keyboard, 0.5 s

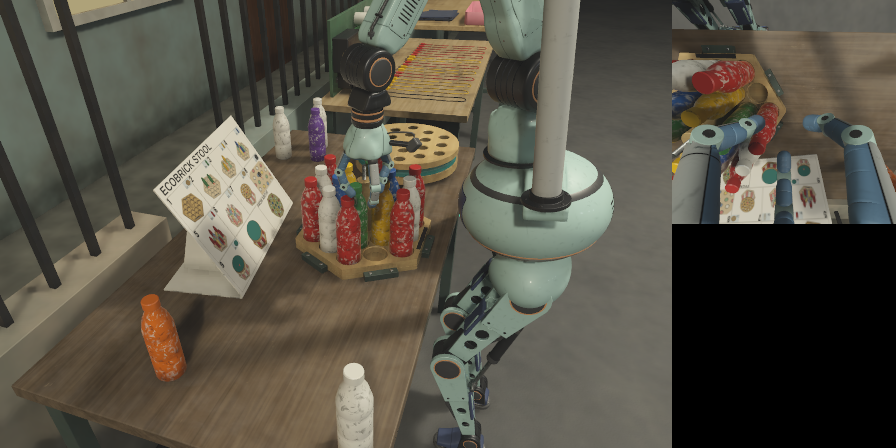R 45 488 882, 0 100 2, -75 1 -66, 50, tips 0 -33 146, 29 16 146, -28 16 146. Base. Camera 724, -2 54 84, 100 4 0

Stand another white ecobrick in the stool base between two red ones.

> a14 f6 s120 x1
